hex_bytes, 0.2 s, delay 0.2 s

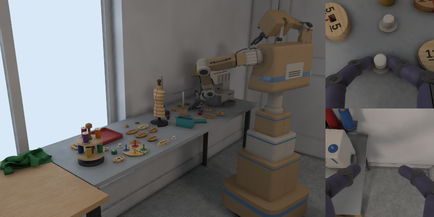R 779 241 2636, -54 71 46, 65 0 76, 53, tips 0 -35 146, 0 34 146. L 223 705 2263, -53 71 47, 66 0 75, 16, tips 0 17 146, 0 -15 147. Base. Camera 721, 0 30 95, 100 0 0

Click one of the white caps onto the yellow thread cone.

800800800800800800956800800800800800800800800800800800800FFF80077F7CC8008C47A4800800800
